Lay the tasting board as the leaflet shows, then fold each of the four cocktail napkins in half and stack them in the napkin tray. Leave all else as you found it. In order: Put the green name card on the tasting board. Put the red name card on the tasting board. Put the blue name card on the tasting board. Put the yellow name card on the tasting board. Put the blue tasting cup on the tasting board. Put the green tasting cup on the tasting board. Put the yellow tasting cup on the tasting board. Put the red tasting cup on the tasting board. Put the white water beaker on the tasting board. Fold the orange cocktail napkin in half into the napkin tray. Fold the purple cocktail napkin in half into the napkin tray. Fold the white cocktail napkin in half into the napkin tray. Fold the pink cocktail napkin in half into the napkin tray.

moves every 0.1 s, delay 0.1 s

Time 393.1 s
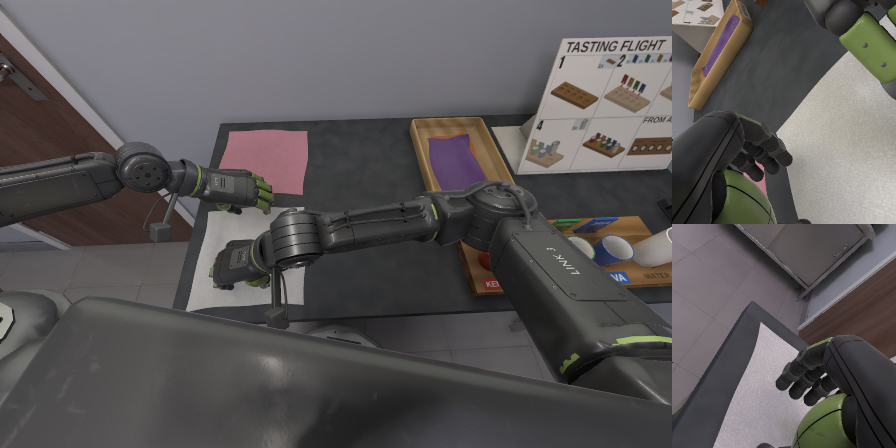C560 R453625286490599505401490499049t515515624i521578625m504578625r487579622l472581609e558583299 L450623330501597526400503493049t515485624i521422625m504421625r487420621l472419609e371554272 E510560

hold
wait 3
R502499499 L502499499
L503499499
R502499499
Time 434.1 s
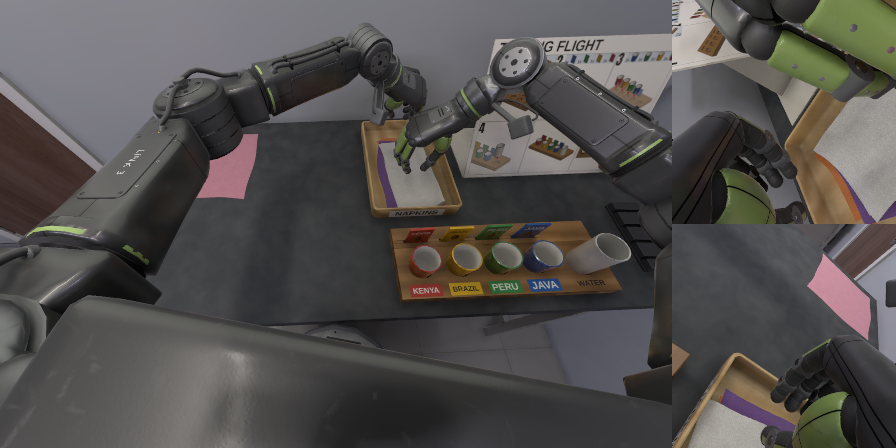C560 R539604344499600500400499496020t515529625i521564625m504564625r487564622l473567609e598562286 L535604387497589546400499495020t515471624i521436625m504435625r487435622l473433609e444559324 E510560

B489555514
B489555514
R505500499500500500500 B490552513
R505500499 B491544512
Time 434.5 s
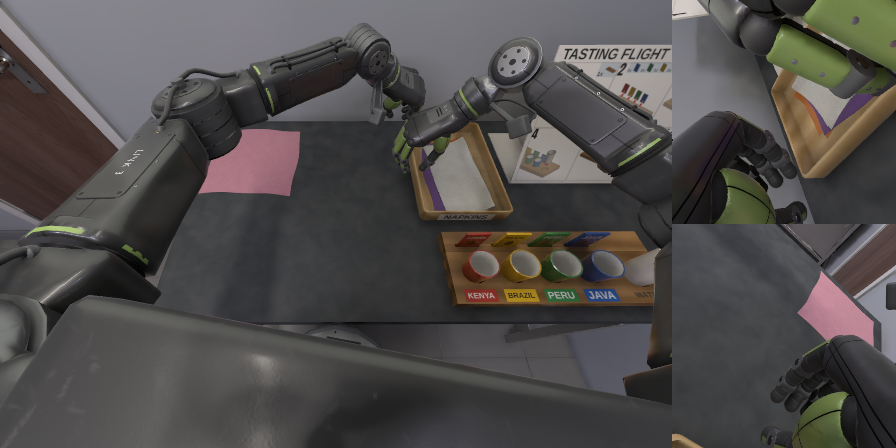C560 R541604344500600500400500496020t515529625i521564625m504564625r487564622l473567609e603562286 L537603387498589546400500495020t515471624i521436625m504435625r487435622l473433609e449560324 E510560

B493533509
B496520506
hold
hold
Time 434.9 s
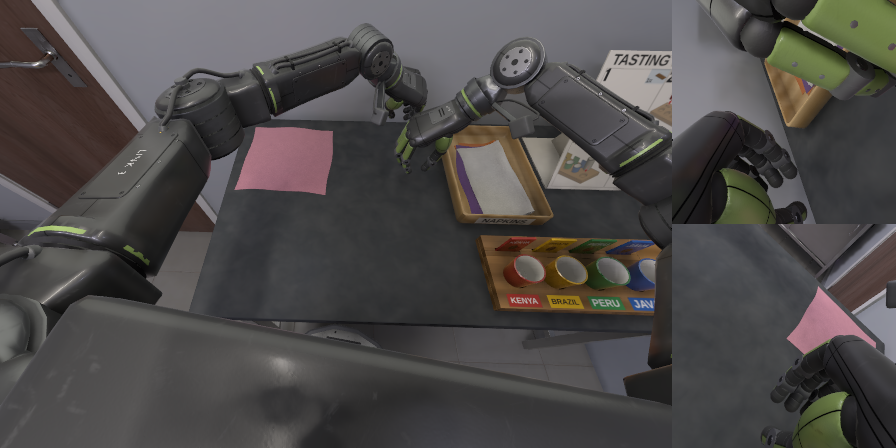C560 R542604344500600500400500495020t515529625i521564625m504564625r487564622l472567609e607562285 L538603387498589546400501495020t515471624i521436625m504435625r487435622l473433609e454560325 E510560

hold
hold
hold
hold
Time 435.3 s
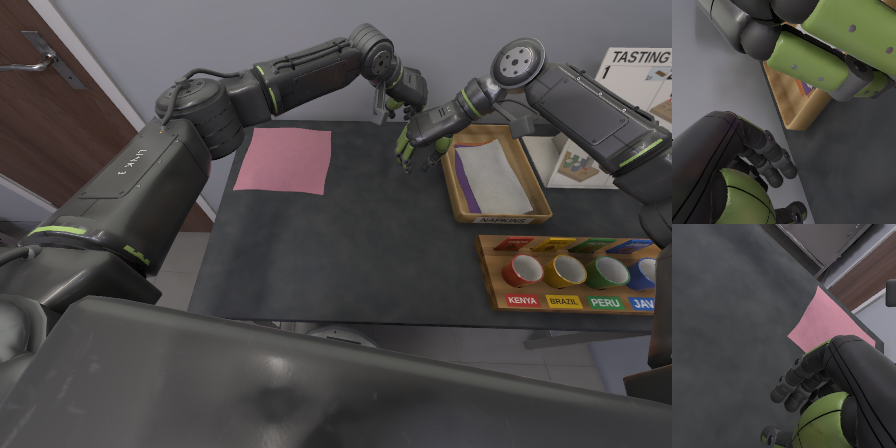C560 R540604344499600500400499496020t515529625i521564625m504564625r487564622l472567609e604562285 L537604387498589546400500495020t515471624i521436625m504435625r487435622l473433609e450560325 E510560

hold
hold
hold
hold
